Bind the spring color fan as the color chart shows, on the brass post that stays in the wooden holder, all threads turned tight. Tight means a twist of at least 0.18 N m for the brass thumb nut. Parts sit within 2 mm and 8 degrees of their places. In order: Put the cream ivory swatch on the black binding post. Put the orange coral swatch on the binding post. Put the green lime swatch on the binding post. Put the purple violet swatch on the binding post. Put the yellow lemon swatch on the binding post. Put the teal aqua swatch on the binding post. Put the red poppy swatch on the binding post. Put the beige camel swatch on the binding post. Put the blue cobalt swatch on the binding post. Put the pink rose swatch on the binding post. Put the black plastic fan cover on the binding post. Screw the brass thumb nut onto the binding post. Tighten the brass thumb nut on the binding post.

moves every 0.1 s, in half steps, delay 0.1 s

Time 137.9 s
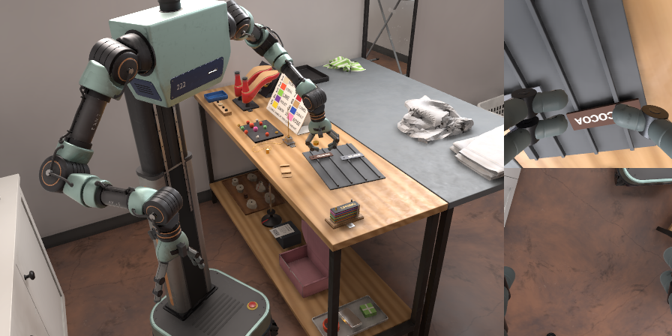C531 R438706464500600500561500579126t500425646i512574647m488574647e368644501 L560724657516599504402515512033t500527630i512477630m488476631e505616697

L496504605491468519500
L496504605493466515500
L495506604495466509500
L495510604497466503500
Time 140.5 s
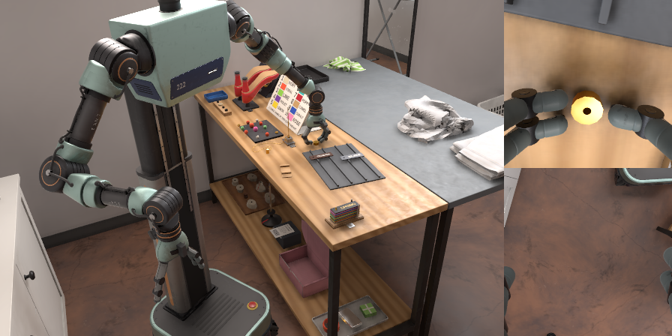C531 R438706464500600500561500579126t500425646i512574647m488574647e367644501 L558741702500600500408500462031t500525630i512477630m488476631e504625692

hold
Lt500497500i500504500m500504500
Lt500491500i500505500m500505500
Lt500494500i500505500m500505500
Lt500497500i500505500m500505500
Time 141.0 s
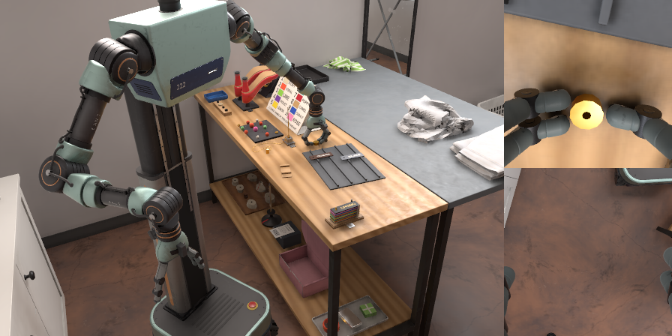C531 R438706464500600500561500579126t500425646i512574647m488574647e367644501 L558742702500600500408500462025t500521630i512479630m488479631e504626691

Lt500503500i500505500m500505500
Lt500501499i500501500m500501500
Lt500497497i500501498m500502498
Lt500493496i500503498m500503498
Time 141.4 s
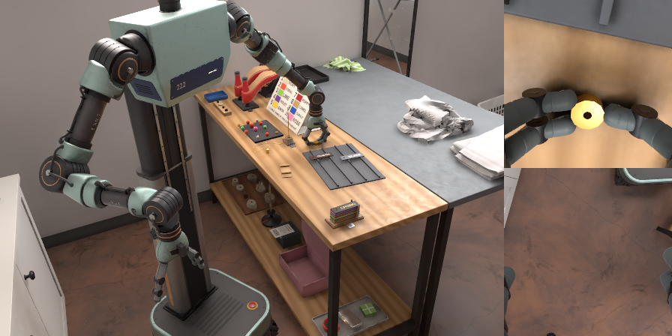C531 R438706464500600500561500579126t500425646i512574647m488574647e367644501 L558742702500600500408500462020t500521630i512483631m488483631e504626691

L497496500i500504498m500504498
L499490502t500493497i500506498m500505498
L500480500t500494498m500506498
L498460499500498500500
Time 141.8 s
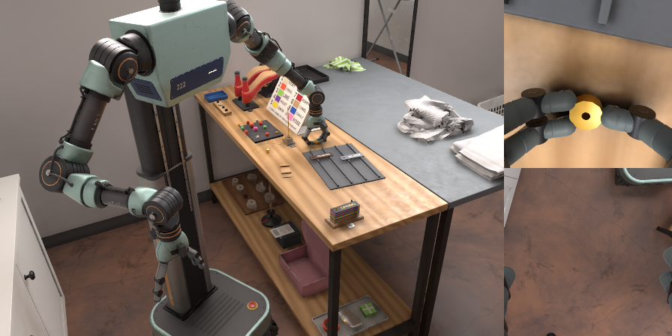C531 R438706464500600500561500579126t500425646i512574647m488574647e367644501 L558741702500600500408500462018t500518628i512483630m488483630e504624693

L499442492500496500500i500507497
L497438460500486500500t500493497m500506497
L496442422500474500500
L493460398503466497500
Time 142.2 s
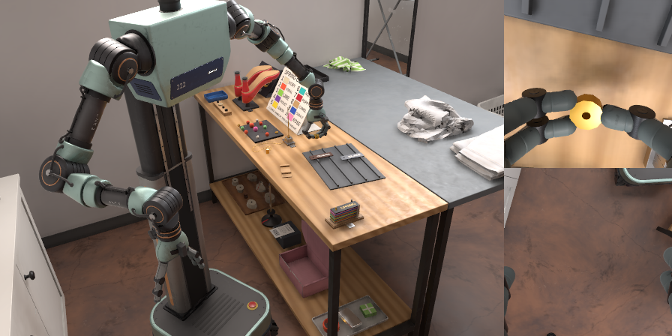C531 R438706464500600500561500579126t500425646i512574647m488574647e368644501 L558730697500600500411501455018t500518629i512483630m488484631e510607699

L491480394502464494500
L492490393502464491500
L491490394501462490500
L491490391499460489500
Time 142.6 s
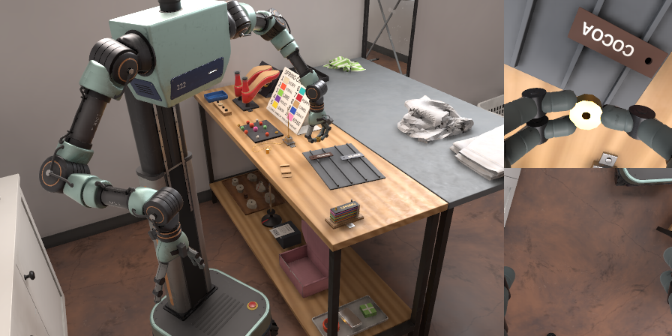C531 R438706464500600500561500579126t500425646i512574647m488574647e368644501 L557727678503600503422504438018t500518629i512483630m488484631e512605699

L492492393499462489500
L494492388499462489500
L494492391496462489500
L494490391495462488500
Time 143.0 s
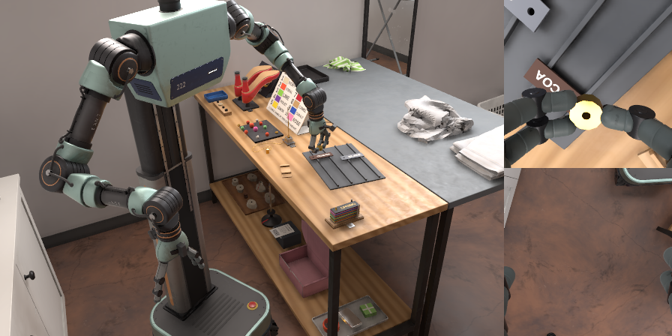C531 R438706464500600500561500579126t500425646i512574647m488574647e368644501 L556725653511599505445510417018t500518629i512483630m488484631e501624694

L494492391492462488500
L492492393491464489500
L491492391489464488500
L491492391488464490500
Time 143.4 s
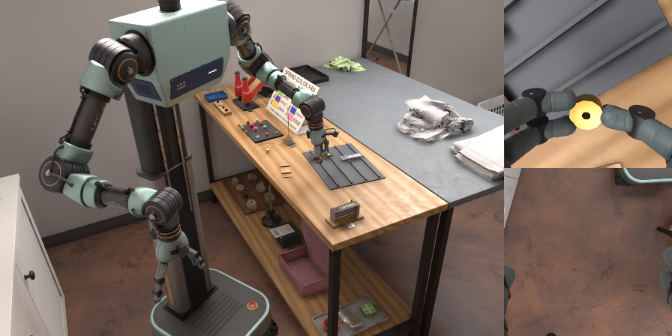C531 R438706464500600500561500579126t500425646i512574647m488574647e367644501 L555723630518598503470509405018t500518629i512483630m488484631e490644679

L493492396485466493500
L494492391483464496500
L494492394482464500500t500494498
L494492391482464503500
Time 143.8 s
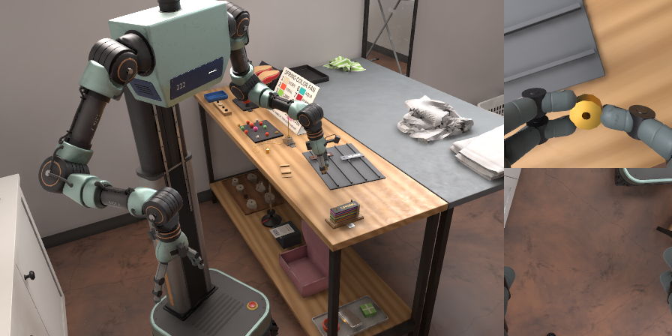C531 R438706464500600500561500579126t500425646i512574647m488574647e368644501 L554722608522597498496499400018t500518629i512483630m488484631e482657659

L494492394483466507500
L494492394486466509500
L494492394488464511500
L494492391490464512500
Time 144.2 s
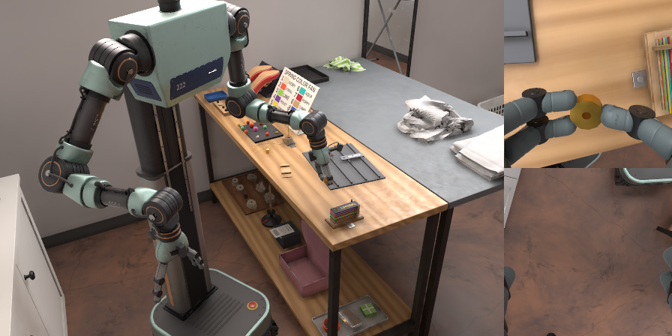C531 R438706464500600500561500579126t500425646i512574647m488574647e368644501 L553721588519598493518490402018t500518629i512483630m488484631e480661642

L495492393492464512500
L495498395497464513500
L496506401500466516500
L498520426507476519500
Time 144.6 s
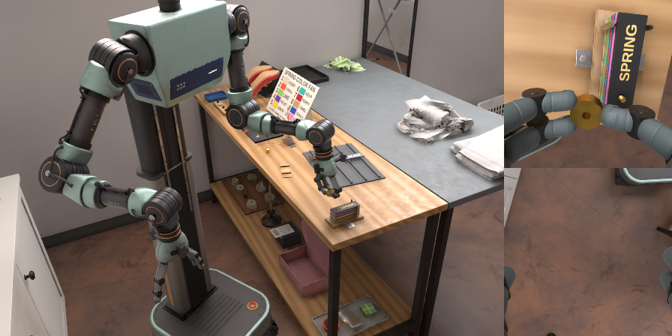C531 R438706464500600500561500579126t500425646i512574647m488574647e367644501 L552720562511599493547489412018t500518629i512483630m488484631e484661614

L500530460511486520500
L501522487509494514500
L500508500503498505500
hold
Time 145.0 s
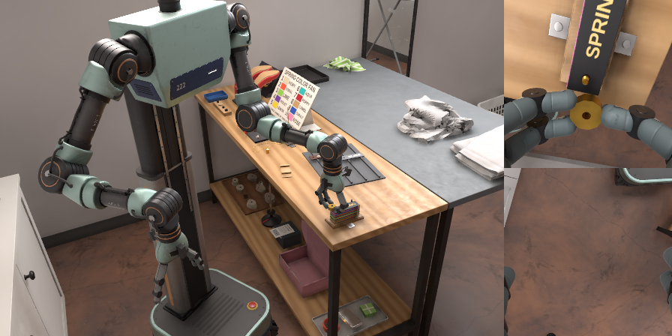C531 R438706464500600500561500579126t500425646i512574647m488574647e367644501 L552725554500600500555500417018t500518629i512483630m488484631e492658606

hold
hold
hold
L502500504
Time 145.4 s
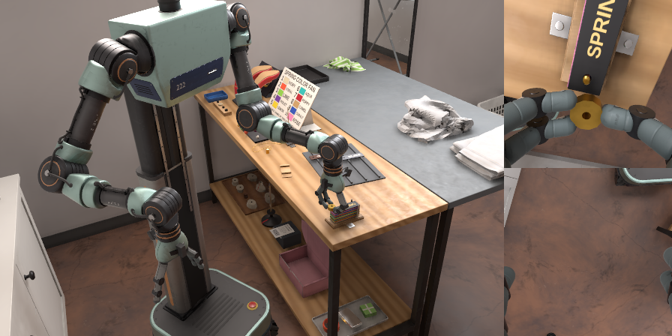C531 R437706464500600500561500579126t500425646i512574647m488574647e367644501 L552725554500600500555500417018t500518629i512483630m488484631e492658606

hold
L502498504
hold
Lt500494498i500508496m500507496
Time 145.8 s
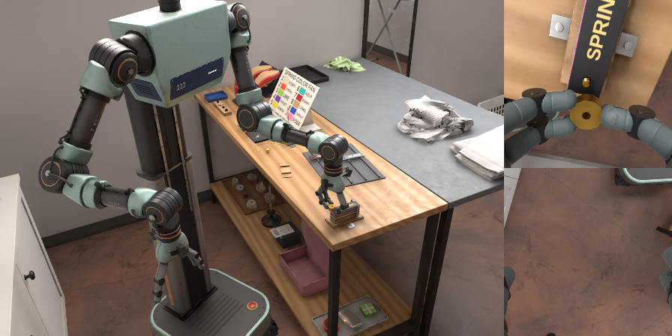C531 R438706464500600500561500579126t500425646i512574647m488574647e367644501 L552725555500600500555500417018t500518629i512483630m488484631e492658606

hold
L503498505
L511498512
L515498516
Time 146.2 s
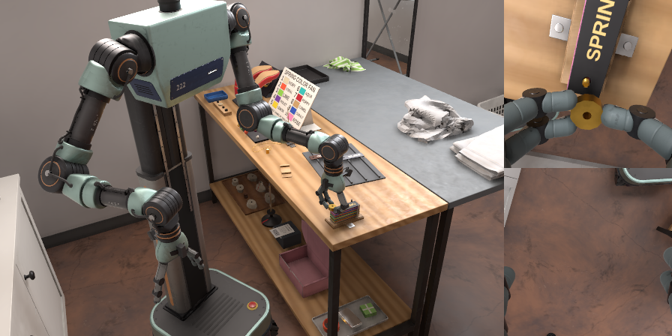C531 R438706464500600500561500579126t500425646i512574647m488574647e367644501 L553725555500600500555500417018t500518629i512484630m488484630e492658606

L515498516
L512500513
L506502508
L503502505
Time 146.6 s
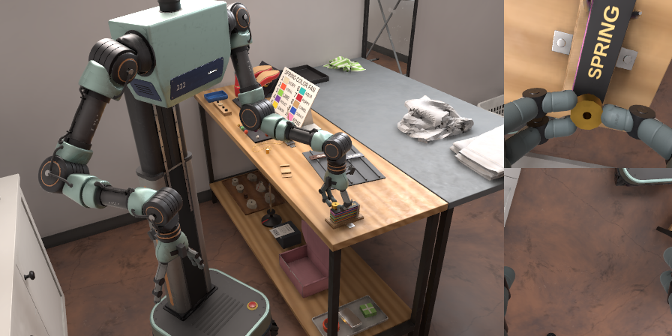C531 R438706464500600500561500579126t500425646i512574647m488574647e367644501 L556725558500600500555500417018t500518629i512484630m488484630e495658608

L500502503
L500504503
L499506502
L502506501
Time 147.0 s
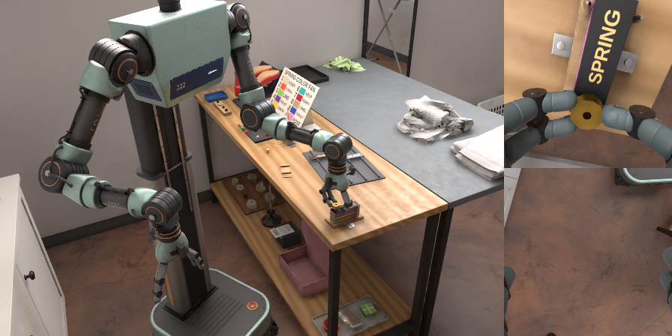C531 R438706464500600500561500579126t500425646i512574647m488574647e367644501 L556727558500600500555500417018t500518629i512484630m488484630e495658608

hold
hold
L500498503
hold
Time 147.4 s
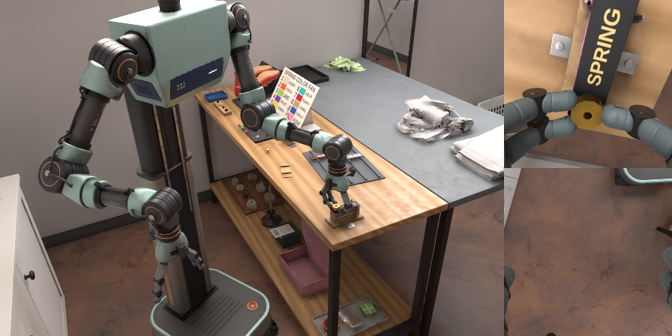C531 R438706464500600500561500579126t500425646i512574647m488574647e367644501 L556727558500600500555500417018t500519630i512484630m488484630e495658608

L500498503500520500500
L500498503500564500500
L499500502500600500500
L499500502500612500500
L499500502500614500500
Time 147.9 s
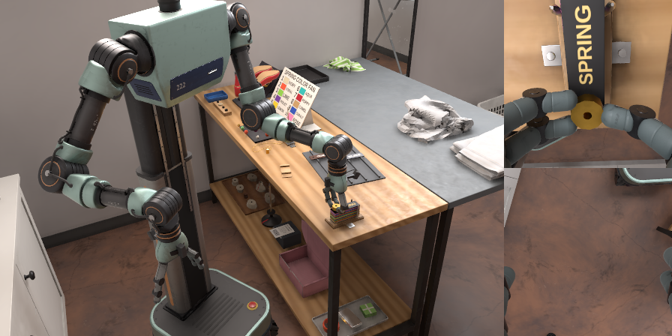C531 R438706464500600500561500579126t500425646i512574647m488574647e367644501 L556727558500600500510500400018t500519630i512484630m488484630e495658608

L499498502500614500500
L499498502500618500500
L497498503500616500500
L497498503500614500500
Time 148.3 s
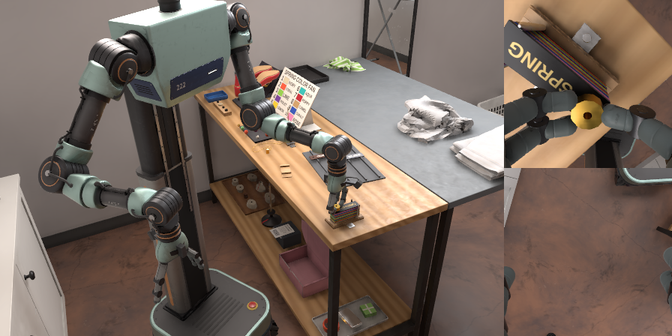C531 R438706464500600500561500579126t500425646i512574647m488574647e367644501 L556727558500600500442501419018t500519630i512484630m488484630e495658608

L497498503499614502500
L499498502499616502500
L499500504500616500500
L499500504500616500500
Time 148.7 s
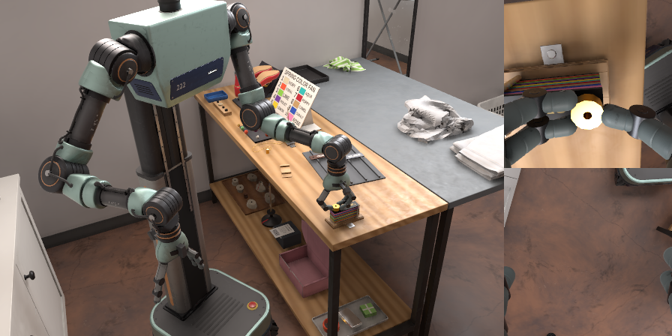C531 R438706464500600500561500579126t500425646i512574647m488574647e367644501 L556727558500600500401500486018t500519630i512484630m488484630e495658608

L497498503500614500500
L499498502502614501500
L499500504500616500500
L499500504500616500500
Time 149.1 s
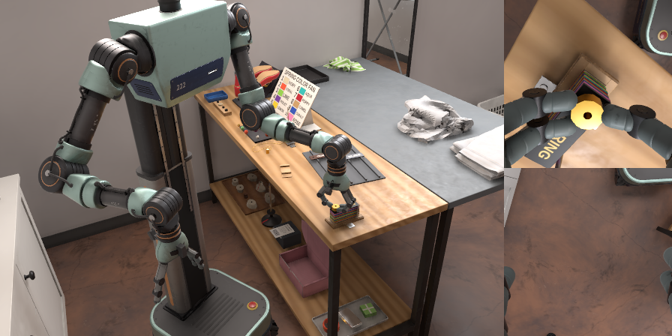C531 R438706464500600500561500579126t500425646i512574647m488574647e367644501 L556728558500600500422500563018t500519630i512484630m488484630e495658608

L499498504500616500500
L500498503500614500500
L500500503500618500500
L500500503501616498500
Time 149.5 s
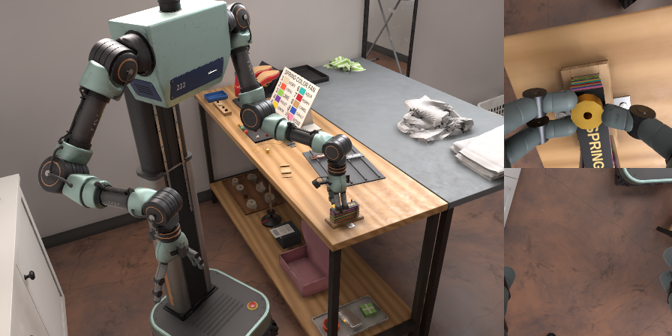C531 R438706464500600500561500579126t500425646i512574647m488574647e367644501 L556728558500600499493501600018t500519630i512484630m488484630e495658609

L500498503501614498500m500506497
L500500503500616500500
L500500503500616500500
L502500504500616500500
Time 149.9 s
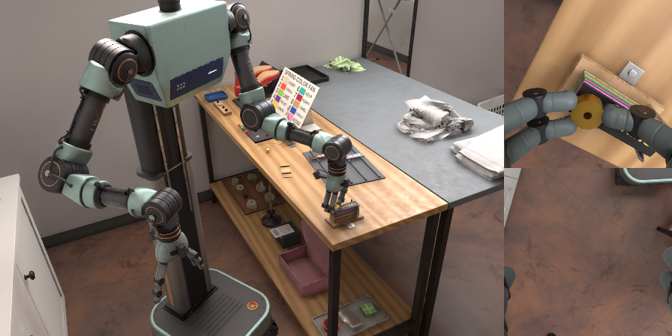C531 R438706464500600500561500579126t500425646i512574647m488574647e367644501 L556728558499600499575501566018t500519630i512484630m488484630e495658608

L502500504500616500500
L502500504501616498500t500496499i500504498m500503499
L502500501501614498500t500499500i500501500m500501500
L502500501500596500500t500501500i500499500m500499500
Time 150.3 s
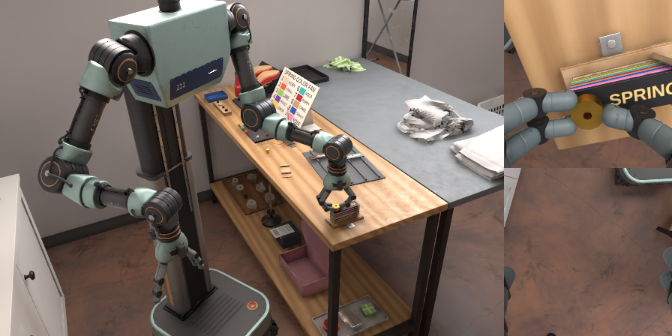C531 R437706464500600500561500579126t500425646i512574647m488574647e367644501 L556728558500600500600500500018t500519630i512484630m488484630e496658608

L500500503500552500500t500503500i500497500m500497500
Lt500504500i500496500m500496500
L499496502t500506500i500495500m500494500
L500492500500492500500t500504499i500496500m500495500
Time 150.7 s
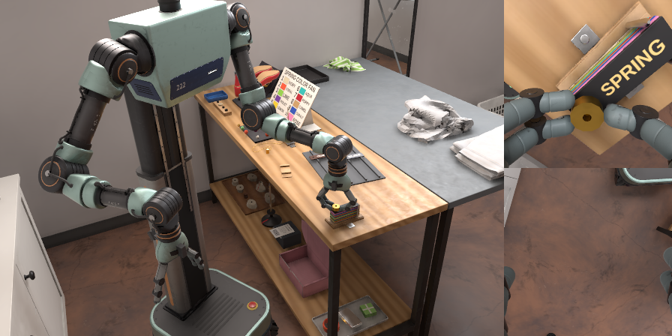C531 R438706464500600500561500579126t500425646i512574647m488574647e367644501 L556728558500600501590500457023t500521630i512481630m488482630e496658608

L500492500500478500500t500502499i500497500
L500492500500454500500
L499494502498422499500
L500496503498398499500
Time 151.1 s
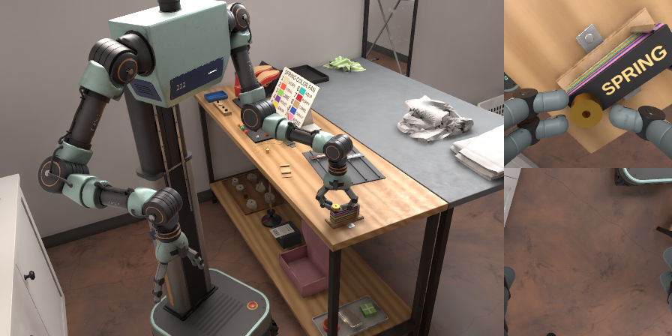C531 R438706464500600500561500579126t500425646i512574647m488574647e367644501 L556727558500600501598500479031t500525629i512477630m488477631e495658608

L499500504497390500500
L499498504499390502500
L499498504500390500500
L500498503500388500500
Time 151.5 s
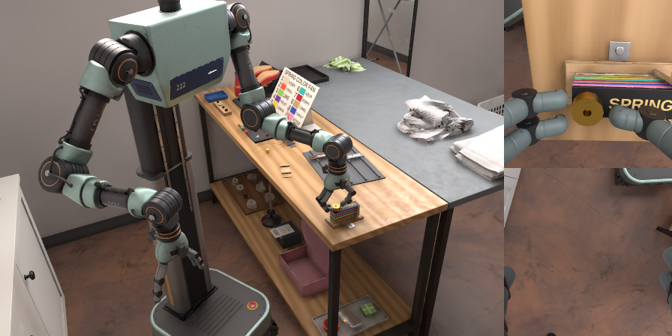C531 R438706464500600500561500579126t500425646i512574647m488574647e367644501 L556727558499600500589501545032t500525629i512477631m488477631e495658608

L497500503500390500500
L499498504500392500500
L497498503500390500500
L497498503498390499500
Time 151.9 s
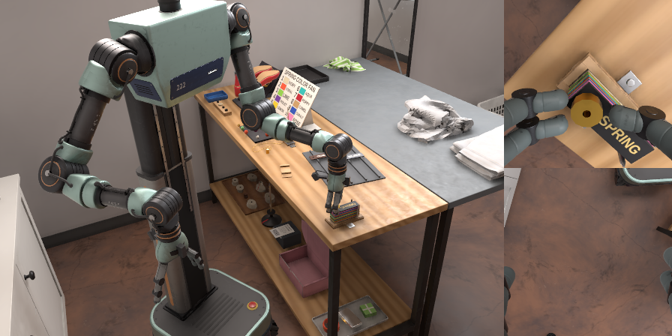C531 R438706464500600500561500579126t500425646i512574647m488574647e367644501 L556727558500600500531500595032t500525629i512477631m488477631e495658609

L497500503498390499500
L499498502500392500500
L499498502500390500500
L497498500500388500500
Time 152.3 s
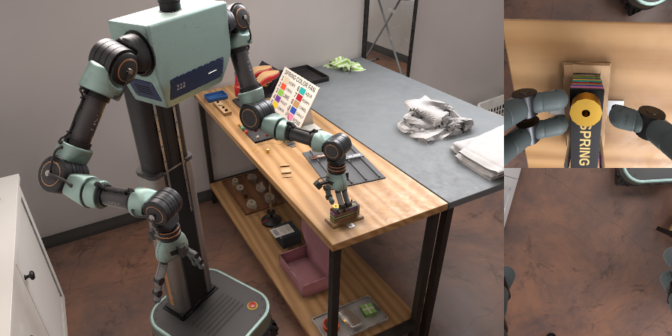C531 R438706464500600500561500579126t500425646i512574647m488574647e367644501 L556727558500600500455500589032t500525629i512477631m488477631e495658609

L497500500500388500500
L499500502500388500500
L500498500498390499500
L500498500498390499500
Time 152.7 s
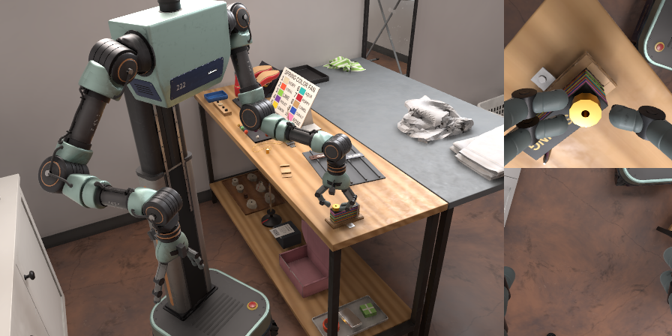C531 R438706464500600500561500579126t500425646i512574647m488574647e367644501 L555727558500600501402500521032t500525629i512477631m488477631e495658608

L499498502498388499500
L499498502500390500500
L500498500500388500500
L500498500498392499500
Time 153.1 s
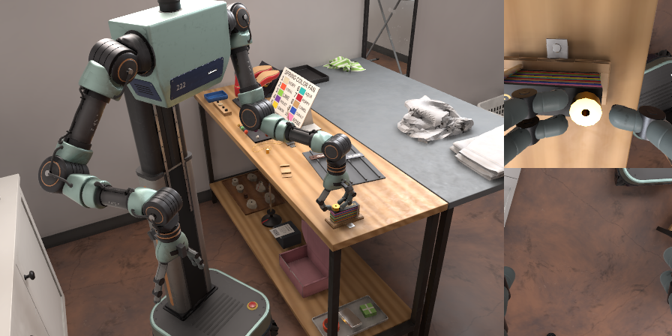C531 R438706464500600500561500579126t500425646i512574647m488574647e367644501 L555727558500600500411501454032t500525629i512477631m488477631e494658608

L502498501498390499500
L502498501500388500500
L502498501500388500500
L502498501498390499500
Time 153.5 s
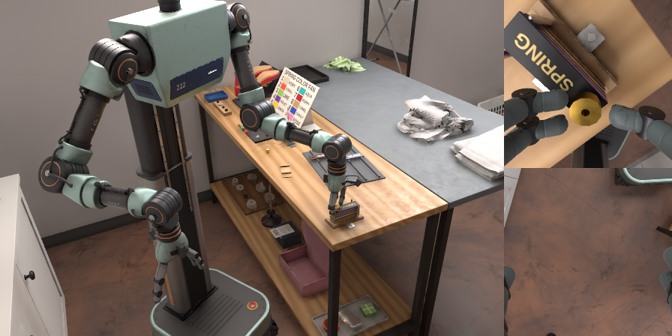C531 R438706464500600500561500579126t500425646i512574647m488574647e367644501 L556727558500600501470501405032t500525629i512477631m488477631e495658608

L500498503498388499500
L500500503500404500500t500493500i500505500m500505500
L500506503500430500500
L500508503500458500500i500505500m500505500
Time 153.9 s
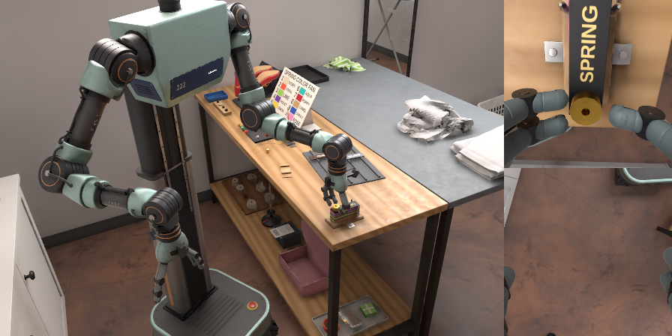C531 R438706464500600500561500579126t500425646i512574647m488574647e367644501 L556727557500600501549501413026t500522629i512479631m488479631e495657608

Li500505500m500505500
L500500503500494500500t500503500i500505500m500505500
Lt500501499i500501499m500501499
Lt500498498i500501498m500501498
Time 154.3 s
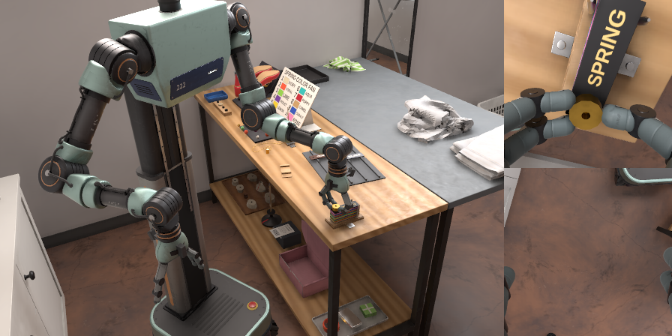C531 R438706464500600500561500579126t500425646i512574647m488574647e367644501 L556728558500600501560501420020t500520629i512483631m488484631e496657608

Lt500495498i500501499
L500498503500522500500i500502499m500501499
L499496502500566500500t500495499i500504499m500503500
L499498502500600500500
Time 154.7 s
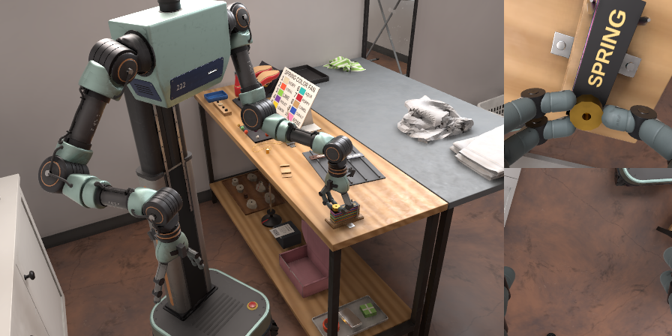C531 R438706464500600500561500579126t500425646i512574647m488574647e367644501 L556728558500600501556501417019t500519628i512483630m488483629e496657608

L499498502499614502500i500505498m500504499
L499498502499616502500
L499498502500616500500t500495498i500506498m500505498
L497498503500614500500t500494497i500507497m500506498
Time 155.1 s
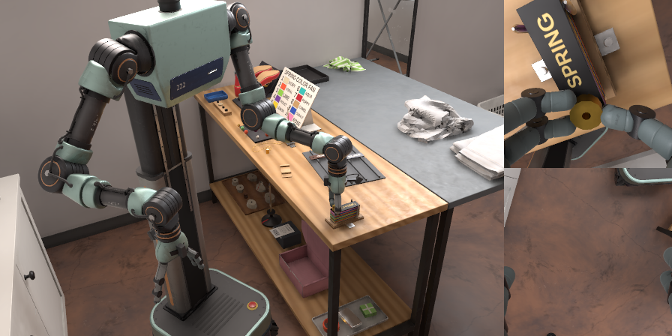C531 R438706464500600500561500579126t500425646i512574647m488574647e367644501 L556728558500600501473500404018t500518629i512483630m488484630e495658608

L497498503500614500500t500493497
L497498503499616502500t500496498i500505498m500504498
L499498502499616502500t500495498i500506498m500505498
L499500504500618500500i500505498m500504498
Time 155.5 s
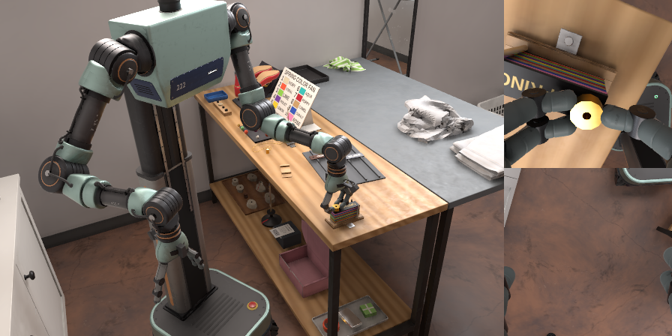C531 R438706464500600500561500579126t500425646i512574647m488574647e367644501 L556728558500600500412500453018t500518629i512483631m488484631e495658608

L499500504500618500500t500494497i500506497m500505498
L499500504500616500500
L500500503500618500500
L500498503500614500500
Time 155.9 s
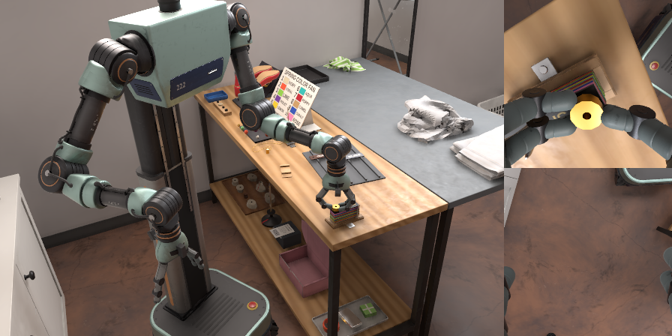C531 R438706464500600500561500579126t500425646i512574647m488574647e367644501 L556728558501600500403501525018t500518629i512483631m488484631e495658608

L499498504502618501500
L499500504502616501500i500507497
L500500503500618500500i500506497
L500500503500616500500i500507497
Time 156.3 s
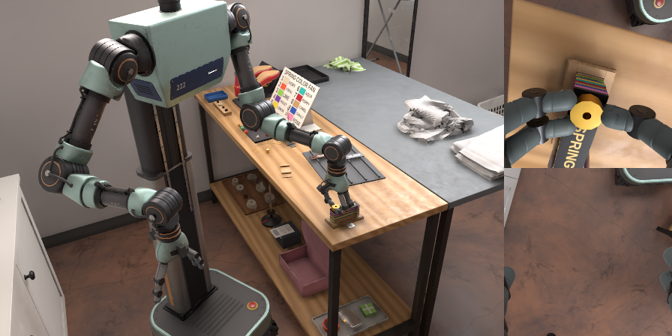C531 R438706464500600500561500579126t500425646i512574647m488574647e367644501 L556728558500600500462500593018t500518629i512483631m488484631e495658609

L500500503502614501500t500493497m500506497
L500500503502616501500
L500500503500616500500
L500498503500616500500t500494497i500506497m500505498
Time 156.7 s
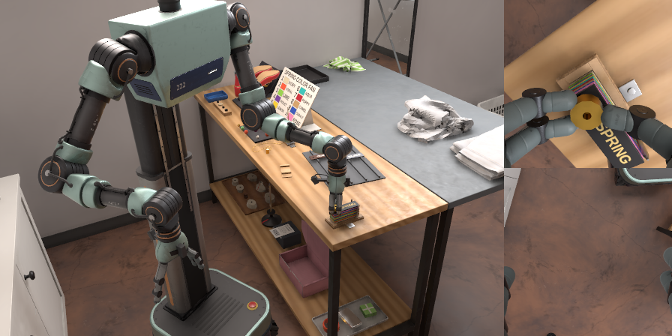C531 R438706464500600500561500579126t500425646i512574647m488574647e367644501 L556728558500600500542500591018t500518629i512483631m488484630e495658608

L500498503500618500500t500493497i500507497m500506498
L502498501500618500500
L502498501501614498500
L502498501501614498500t500496498i500504498m500503498
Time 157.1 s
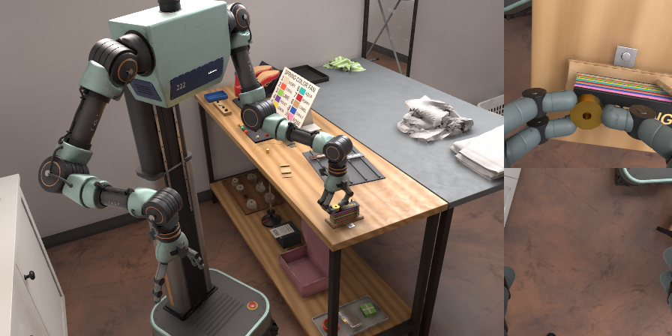C531 R438706464500600500561500579126t500425646i512574647m488574647e367644501 L556728558499600500595501530018t500518629i512483631m488484631e496658608

L500500500500616500500t500499500i500501500m500501500
L500500500500598500500t500502500i500499500m500499500
L500498503500554500500t500503500i500497500m500497500
Lt500504500i500496500m500496500
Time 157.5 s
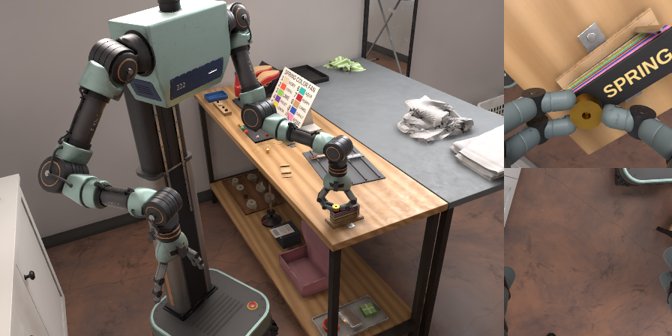C531 R438706464500600500561500579126t500425646i512574647m488574647e367644501 L556728558500600501591501459020t500520629i512482631m488483631e496657608

L500496503t500505500i500495500m500494500
L499494502498492499500
L499492502498478499500t500502500
L499492502500454500500
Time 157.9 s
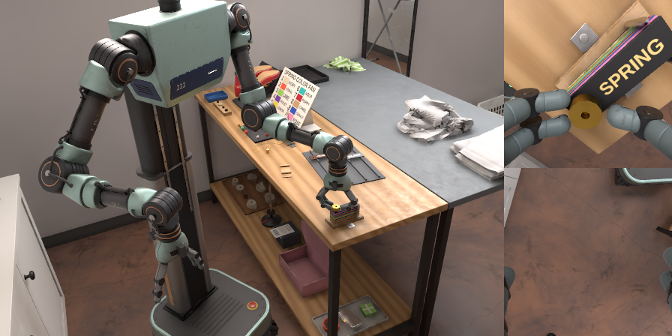C531 R438706464500600500561500579126t500425646i512574647m488574647e367644501 L556727558500600500592500460030t500524629i512477631m488478631e495658608

L500494503500422500500
L500498503500400500500
L499500504500392500500
L499498504498388499500
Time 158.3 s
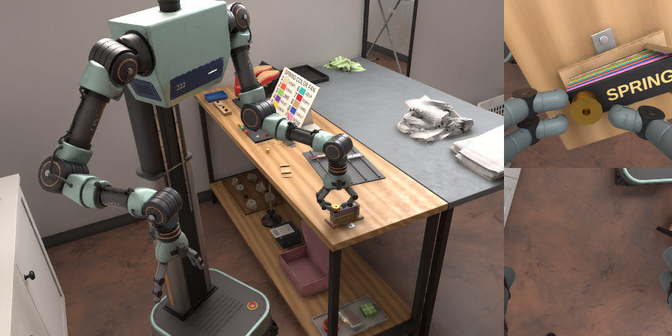C531 R438706464500600500561500579126t500425646i512574647m488574647e367644501 L556727558500600500599500517031t500525629i512477631m488477631e496658608

L499498504498390499500
L499498504500388500500
L500498503500392500500
L499498502498390499500
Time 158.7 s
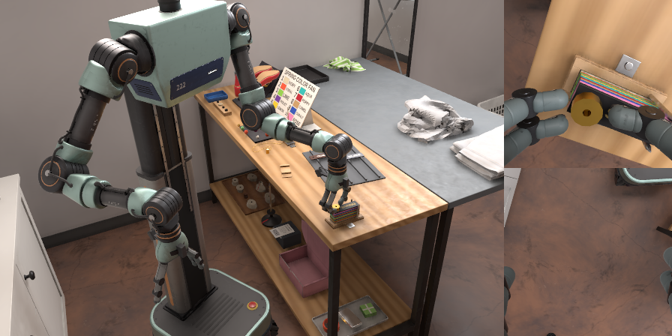C531 R438706464500600500561500579126t500425646i512574647m488574647e367644501 L556727558500600500558500582031t500525629i512477631m488477631e495658608

L497500503498390499500
L497500503499390502500
L497498503499390502500
L499498502500390500500
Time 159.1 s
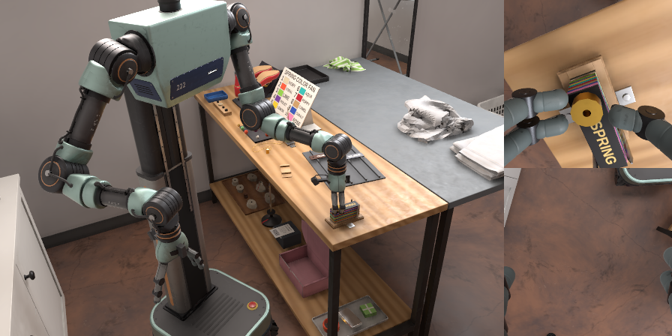C531 R438706464500600500561500579126t500425646i512574647m488574647e367644501 L556727558500600500482500598031t500525629i512477631m488477631e495658609

L497498500500390500500
L497498500500388500500
L499498502498390499500
L499500502498388499500
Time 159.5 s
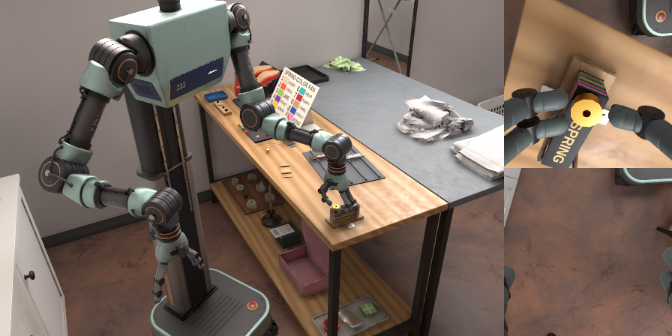C531 R438706464500600500561500579126t500425646i512574647m488574647e367644501 L555727558500600500418500557031t500525629i512477631m488477631e495658608

L499500502500390500500
L499498502500390500500
L500498500500390500500
L500498500500388500500
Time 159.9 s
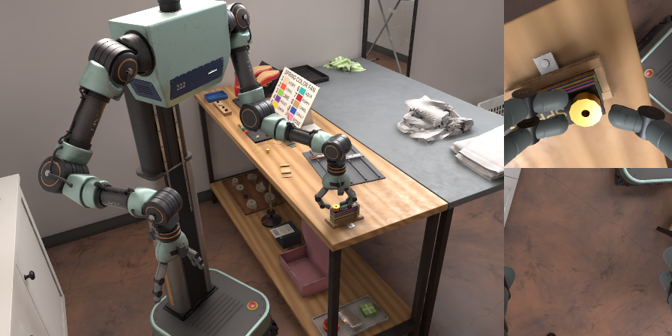C531 R438706464500600500561500579126t500425646i512574647m488574647e367644501 L556727558500600500401500483031t500525629i512477631m488477631e495658608

L500498500500388500500
L500498500498388499500
L500498500498392499500
L502498501500390500500
